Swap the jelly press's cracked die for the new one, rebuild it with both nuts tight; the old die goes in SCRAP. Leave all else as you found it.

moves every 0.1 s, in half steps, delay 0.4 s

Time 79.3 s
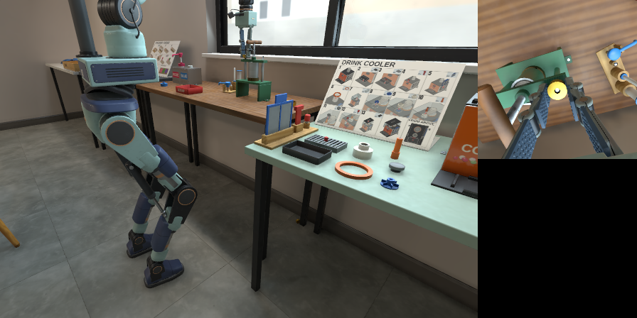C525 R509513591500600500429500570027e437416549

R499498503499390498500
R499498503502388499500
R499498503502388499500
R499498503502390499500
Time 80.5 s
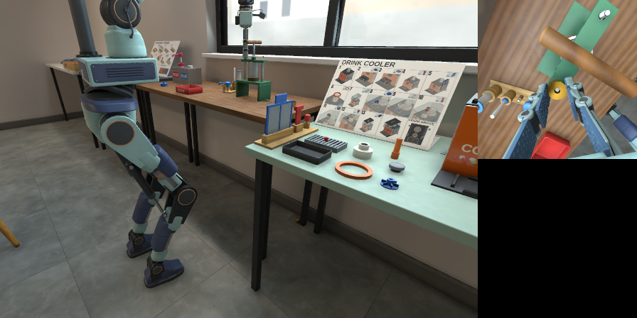C525 R509513591500600499510499400027e447413536

R501500502502390499500
R501500502502388499500
R501500502500388500500
R501500502500388500500
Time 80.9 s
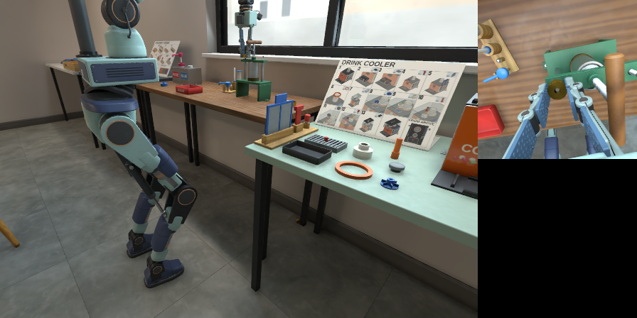C525 R509513591500600499580500440027e451414532

R500500500500390500500e523508475
R500500500502388499500
R500500500500390500500
R500500500500390500500
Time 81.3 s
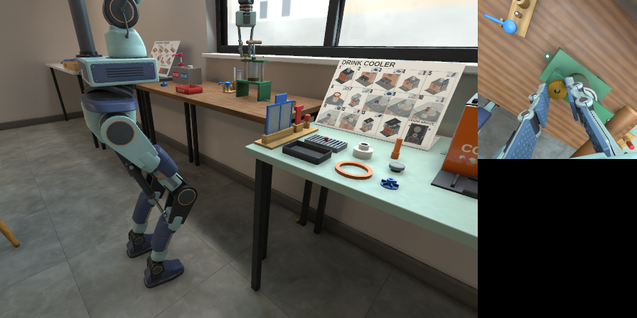C525 R509513591500600499598500519027e455415528

R500500500500388500500
R500498500500388500500
R500498500500390500500
R500498500500392500500
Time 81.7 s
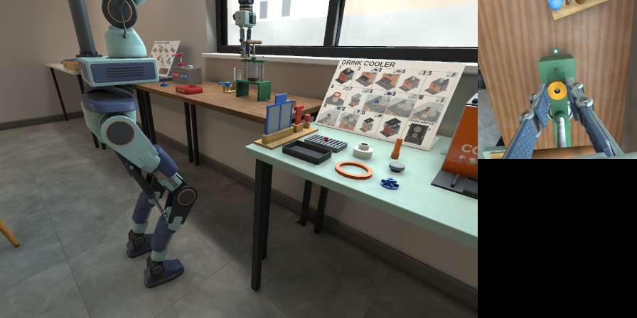C525 R509512591500600500552500586027e459416523

R500498500500400500500
R500500500500414500500
R500500500500446500500
hold
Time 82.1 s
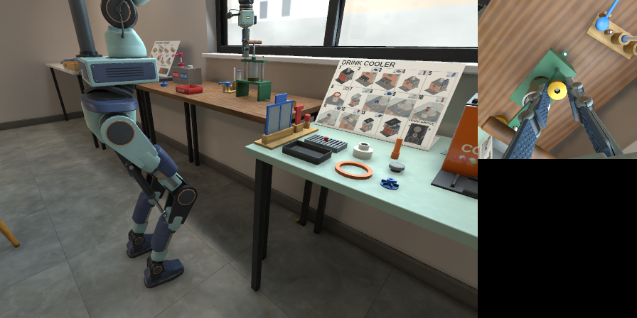C525 R509512591500600500471500596027e463419520

hold
R500484500
R497470497500502500500
R483474489500512500500
